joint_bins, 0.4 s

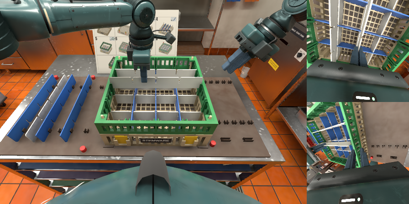R joints 106 54 -107 83 127 -74 23, 519 -245 214, 1 50 -86, -1 -86 -50, 15. L joints 101 13 -102 73 103 -83 -32, 522 32 168, -1 -1 -100, -100 1 1, 2. Torso joints 468. Base. Head 0 48. Camera 108 0 504, 67 0 -74, 0 -100 0

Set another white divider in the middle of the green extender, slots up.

128 128 128 128 128 128 128 34 122 127 122 128 125 137 129 0 128 128 128 128 128 128
